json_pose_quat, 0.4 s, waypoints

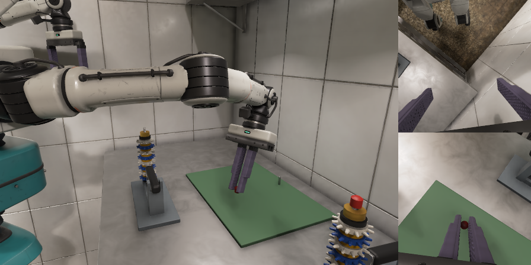R 358 -547 931, -39 14 -91, 34 94 0, 15. L 427 107 1200, 0 0 -100, 0 100 0, 128. Base. Camera -247 -697 1272, 88 38 -29, 39 -92 -1
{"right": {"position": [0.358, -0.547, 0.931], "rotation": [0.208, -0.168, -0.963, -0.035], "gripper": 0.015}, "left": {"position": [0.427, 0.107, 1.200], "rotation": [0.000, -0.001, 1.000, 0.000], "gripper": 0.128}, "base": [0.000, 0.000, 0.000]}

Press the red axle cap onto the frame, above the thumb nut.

{"right": {"position": [0.349, -0.427, 1.015], "rotation": [0.212, -0.168, -0.962, -0.038], "gripper": 0.000}}
